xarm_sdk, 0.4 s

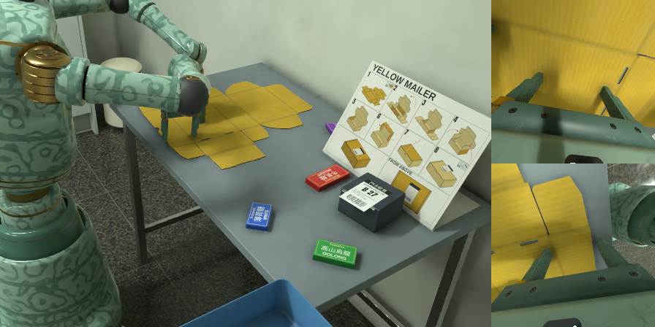R 447 -83 25, -11 -1 -99, -99 -5 11, 86. L 550 51 15, 0 0 -100, -4 100 0, 110. Base. Camera -31 -1387 864, 40 73 -56, 89 -46 3
right.set_servo_cartesian([447.4, -83.3, 25.3, 173.6, -0.1, -87.2])
right.set_gripper_position(663)
left.set_servo_cartesian([550.4, 51.2, 14.9, 179.9, -0.1, -177.6])
left.set_gripper_position(848)
base.move(0.0, 0.0, 0.0)

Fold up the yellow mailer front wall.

right.set_servo_cartesian([447.1, -83.9, 10.6, 177.5, 0.1, -87.2])
left.set_servo_cartesian([549.4, 51.4, 7.2, 178.8, -0.3, -178.2])
left.set_gripper_position(850)
base.move(0.1, 0.0, 0.0)
